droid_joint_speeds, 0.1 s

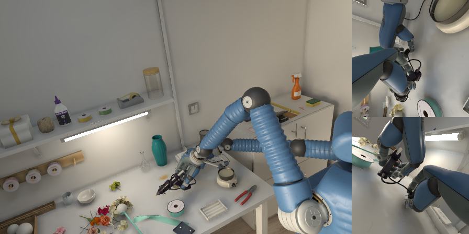R joints 71 -7 111 56 68 29 168, 803 376 44, 29 43 -85, 35 78 52, 28, tips 27 47 198, 37 100 200, 7 103 199, -22 97 194. L joints 147 -7 -16 114 -12 3 -28, 682 468 83, 4 60 -80, -92 34 21, 25, tips 28 -50 197, 37 -104 200, 7 -97 200, -22 -90 192. Torso joints 59. Camera -441 898 1082, 84 -34 -43, -44 -89 -15

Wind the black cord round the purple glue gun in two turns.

[-0.01, 0.09, -0.03, 0.08, 0.03, -0.04, -0.18, 0.91, 0.000, 0.000, 0.000, 0.000, 0.000, 0.000, 0.000, 0.000, 0.000, 0.000, 0.000, 0.000, -0.05, -0.09, 0.06, 0.18, -0.03, 0.28, -0.03, 0.94, 0.000, 0.000, 0.000, 0.000, 0.000, 0.000, 0.000, 0.000, 0.000, 0.000, 0.000, 0.000, 0.000]
